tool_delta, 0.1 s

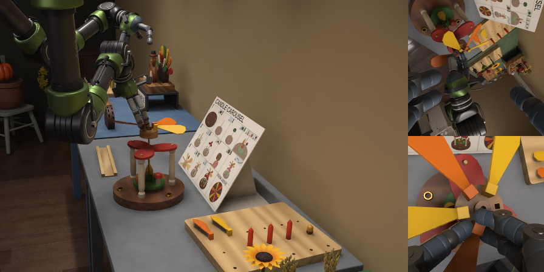R -182 434 1415, 41 90 -14, 27 -27 -93, 3, tips 0 -12 145, 12 7 145, -12 10 147. L -223 235 1663, 35 62 -71, 83 -55 -7, 70, tips 0 44 145, 12 -43 146, -12 -43 146. Base. Camera 685, 1 32 95, 100 -3 0

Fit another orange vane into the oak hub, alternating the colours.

R501498499495497514497t500505498i500500500m500491497 L500500500500500500501t500501500i500500500m500500500 B500500500
